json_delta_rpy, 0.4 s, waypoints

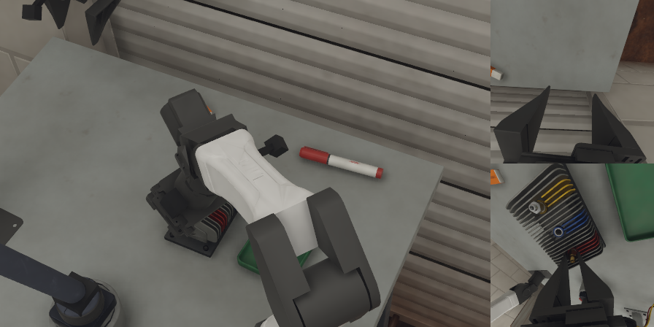R 216 -61 82, -2 43 -90, -30 -86 -41, 20. L 397 297 109, -1 1 -100, 7 100 1, 75. Camera -306 -514 1052, 50 35 -79, 50 -86 -7

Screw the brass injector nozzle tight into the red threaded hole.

{"right": {"position": {"x": -0.3, "y": -0.5, "z": -0.4}, "rotation": {"roll": 0.1, "pitch": -0.2, "yaw": 0.3}, "grip": 0.14}, "left": {"position": {"x": 0.0, "y": -0.2, "z": 0.0}}}
